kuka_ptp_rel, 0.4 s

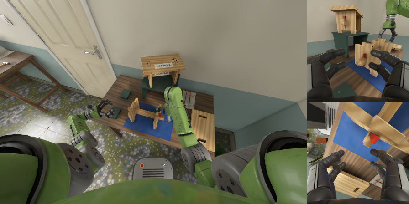R joints -14 -27 70 66 120 147 121, 425 -114 153, -5 -2 -100, 97 22 -5, 62, tips 18 -40 146, 18 38 147, -18 40 147, -18 -40 147. L joints 46 19 18 32 138 -142 34, 506 302 174, 42 -91 0, -91 -42 0, 56, tips 18 36 136, 18 -36 136, -18 -36 136, -18 36 136. Torso joints 779. Base. Camera 103 0 833, 55 -1 -83, -1 -100 0

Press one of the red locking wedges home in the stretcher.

R: PTP_REL {A1 -1.57, A2 4.83, A3 -5.61, A4 4.67, A5 1.61, A6 0.70, A7 26.53}
R: GRIP(47.3)
R: SET_thumb({thumb_x 0.0, thumb_y 6.8, thumb_z 0.0})
R: SET_index({index_x 0.0, index_y -5.7, index_z 0.0})
R: SET_middle({middle_x 0.0, middle_y -5.6, middle_z 0.0})
R: SET_ring({ring_x 0.0, ring_y 5.8, ring_z 0.0})
L: PTP_REL {A1 0.03, A2 -0.18, A3 0.13, A4 0.12, A5 0.08, A6 -0.08, A7 0.09}
L: GRIP(55.9)
